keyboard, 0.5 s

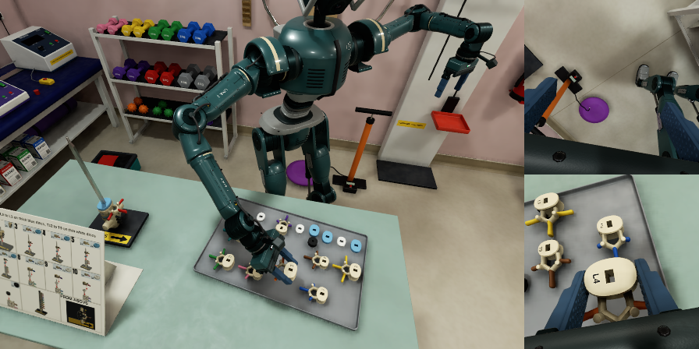R 97 757 382, 67 70 -24, -35 0 -94, 49. L 732 527 1015, 0 100 -1, -87 0 -49, 110. Base. Camera 840, 2 70 71, 100 -2 0

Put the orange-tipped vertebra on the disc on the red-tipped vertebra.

R> a81 r46 w6 k4 e11 l7 x6
